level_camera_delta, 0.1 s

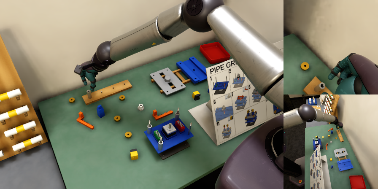R -215 717 719, -7 99 -8, -69 1 72, 17, tips 15 25 124, 15 69 125, 7 44 74, -10 41 66, -21 39 59. Camera 807, 0 73 68, 100 0 0

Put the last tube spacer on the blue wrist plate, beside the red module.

R495506506501500500499t500500500i500500500m500500500r500500500l500500500
